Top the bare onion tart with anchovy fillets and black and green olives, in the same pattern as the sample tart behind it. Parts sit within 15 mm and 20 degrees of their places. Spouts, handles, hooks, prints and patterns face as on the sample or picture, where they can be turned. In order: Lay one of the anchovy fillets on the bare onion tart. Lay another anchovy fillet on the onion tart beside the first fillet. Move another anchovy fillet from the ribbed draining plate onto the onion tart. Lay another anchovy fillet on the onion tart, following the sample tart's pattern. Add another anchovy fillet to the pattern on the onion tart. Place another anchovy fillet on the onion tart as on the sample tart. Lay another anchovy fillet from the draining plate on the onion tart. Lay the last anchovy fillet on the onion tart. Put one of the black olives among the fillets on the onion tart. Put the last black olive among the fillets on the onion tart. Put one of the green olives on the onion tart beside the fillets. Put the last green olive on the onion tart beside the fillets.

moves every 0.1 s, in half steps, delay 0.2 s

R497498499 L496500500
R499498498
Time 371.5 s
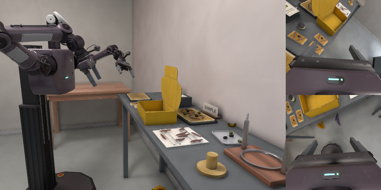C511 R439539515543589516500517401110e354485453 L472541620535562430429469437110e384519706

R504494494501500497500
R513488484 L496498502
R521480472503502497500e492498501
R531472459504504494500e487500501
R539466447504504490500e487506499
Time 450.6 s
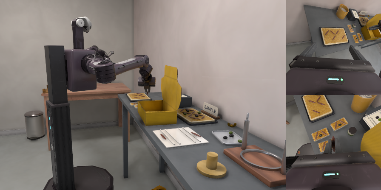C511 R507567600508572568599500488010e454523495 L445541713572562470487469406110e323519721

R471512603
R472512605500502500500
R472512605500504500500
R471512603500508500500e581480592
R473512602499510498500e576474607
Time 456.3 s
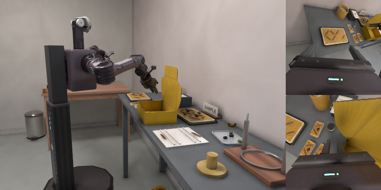C511 R521567588546574549567506426021e451526494 L445541713572562470487469406110e322518721

R510494394500536500500
R509494397501538502500e446514496
R507494402501538502500e454514499
R505496407500538500500e460510502
R504498410500538500500e463502500
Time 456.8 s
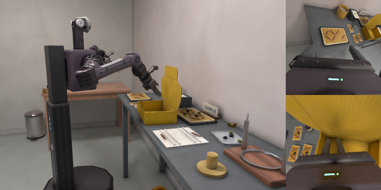C511 R525565558559575531538508408021e431530490 L445541713572562470487469406110e323519721

R501500413500538500500e468502500
R499500418500538500500e475502502
R500500420502538499500e477502503
R498502421502536499500e482498503
R497502424500536500500
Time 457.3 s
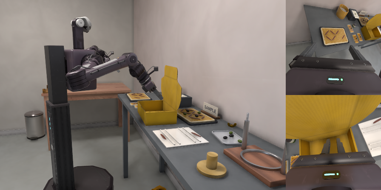C511 R525565534566575508502508400021e420532490 L445541713572562470487469406110e323519721

R496502426500538500500e491470499
R495504431502538499500e492464497 Le501496502
R495506431502538499500
R493506431500538500500
R492506434500538500500e507466497
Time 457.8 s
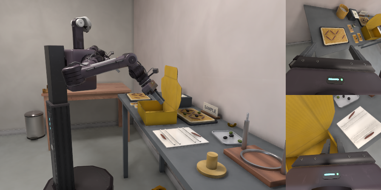C511 R525566513565575485467510406021e415527490 L445541713572562470487469406110e323519721

R493508436502536499500e507464497
R491508437500538500500e514466497 Le503506501
R493508440500538500500e522458500
R491510441500538500500e520454502
R488512440500538500500e526458500 Le500502500
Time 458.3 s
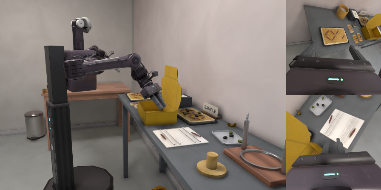C511 R523568495556575463436511424021e417520490 L445541713572562470487469406110e323521721

R491510441499538498500e527462502
R491514441499536498500e534460503
R489522442500536500500e542456507
R491528445502536499500e544470506
R492538456501530497500
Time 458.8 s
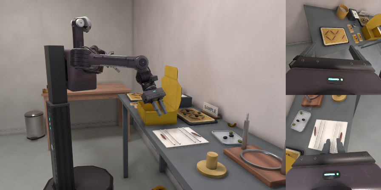C511 R521573479540574446413512452021e425508490 L445541713572562470487469406110e323519721

R493542468499522498500
R493536483
R496524495500502500500
R496512502
R496504502
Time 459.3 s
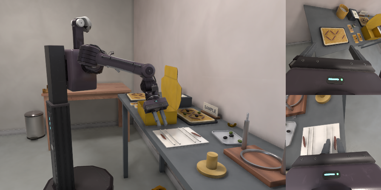C511 R520583470528575440405512471021e433505491 L445541713572562470487469406110e323519721

R498500501
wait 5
R496500502
hold
R496498502
hold
